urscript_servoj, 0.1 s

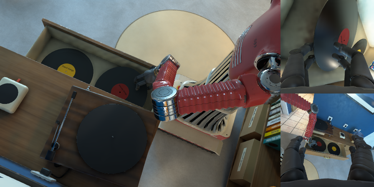R joints 68 40 -23 114 107 -78 51, 445 -70 1270, 15 89 -42, 90 5 43, 126, tips 18 -74 147, 18 74 147, -18 74 147, -18 -74 147. L joints 79 33 -125 109 36 -76 -46, 454 236 711, 41 29 -86, 71 50 50, 38, tips 18 24 146, 18 -29 146, -18 -27 147, -18 22 146. Torso joints 431. Camera 386 754 1927, 4 -36 -93, -92 -38 11
servoj([1.1792, 0.6987, -0.4059, 1.9961, 1.8601, -1.3664, 0.8855]) # right
rq_move(0) # right
set_thumb([0.018, -0.074, 0.147]) # right
set_index([0.018, 0.074, 0.147]) # right
set_middle([-0.018, 0.074, 0.147]) # right
set_ring([-0.018, -0.074, 0.147]) # right
servoj([1.3874, 0.5827, -2.1800, 1.9017, 0.6228, -1.3259, -0.8043]) # left
rq_move(179) # left
set_thumb([0.018, 0.024, 0.146]) # left
set_index([0.018, -0.029, 0.146]) # left
set_middle([-0.018, -0.027, 0.147]) # left
set_ring([-0.018, 0.022, 0.146]) # left
set_torso([0.431])

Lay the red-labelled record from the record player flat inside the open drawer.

servoj([1.3877, 0.5833, -2.1792, 1.9021, 0.6240, -1.3252, -0.8056]) # left
rq_move(156) # left
set_thumb([0.019, 0.030, 0.147]) # left
set_index([0.018, -0.034, 0.146]) # left
set_middle([-0.018, -0.038, 0.145]) # left
set_ring([-0.018, 0.030, 0.147]) # left
